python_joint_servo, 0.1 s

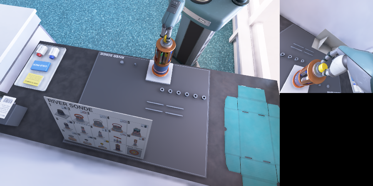R joints -13 -7 133 17 0, 462 112 302, 0 0 -100, 97 24 0, 6, tips 3 32 125, 27 60 126, 6 45 70. Torso joints 612. Base. Camera 823 347 732, -23 -28 -93, -74 68 -2
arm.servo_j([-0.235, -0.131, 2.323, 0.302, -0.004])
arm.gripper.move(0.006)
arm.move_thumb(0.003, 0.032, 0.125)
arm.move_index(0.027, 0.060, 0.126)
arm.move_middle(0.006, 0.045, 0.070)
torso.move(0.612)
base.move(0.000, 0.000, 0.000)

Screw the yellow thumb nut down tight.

arm.servo_j([-0.235, -0.129, 2.325, 0.301, -0.004])
arm.gripper.move(0.000)
arm.move_thumb(0.017, 0.043, 0.122)
arm.move_index(0.021, 0.049, 0.121)
arm.move_middle(0.006, 0.044, 0.070)
